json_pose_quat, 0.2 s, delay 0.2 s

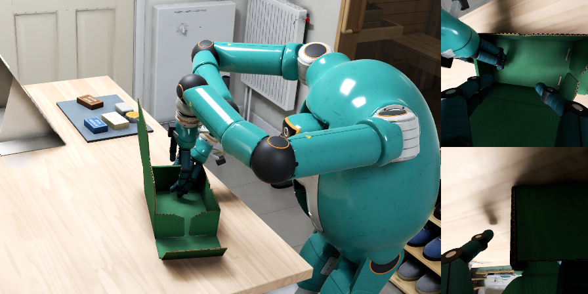R 452 -106 26, 54 -2 -84, 2 100 -1, 72, tips 0 -44 144, 12 48 146, -12 43 145. L 464 4 127, 5 -21 -98, 4 98 -21, 70, tips 0 44 144, 12 -43 145, -12 -43 145. Base. Camera 761 1395 900, -25 -86 -44, -97 24 7
{"right": {"position": [0.452, -0.106, 0.026], "rotation": [0.280, 0.006, 0.960, -0.006], "gripper": 0.072, "thumb": [0.000, -0.044, 0.144], "index": [0.012, 0.048, 0.146], "middle": [-0.012, 0.043, 0.145]}, "left": {"position": [0.464, 0.004, 0.127], "rotation": [0.026, 0.020, 0.994, -0.104], "gripper": 0.070, "thumb": [0.000, 0.044, 0.144], "index": [0.012, -0.043, 0.145], "middle": [-0.012, -0.043, 0.145]}, "base": [0.000, 0.000, 0.000]}

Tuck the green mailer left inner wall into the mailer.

{"right": {"position": [0.452, -0.106, 0.035], "rotation": [0.280, 0.006, 0.960, -0.009], "gripper": 0.070, "index": [0.012, 0.043, 0.145], "middle": [-0.012, 0.043, 0.146]}, "left": {"position": [0.448, 0.051, 0.133], "rotation": [0.035, 0.021, 0.981, -0.190]}}
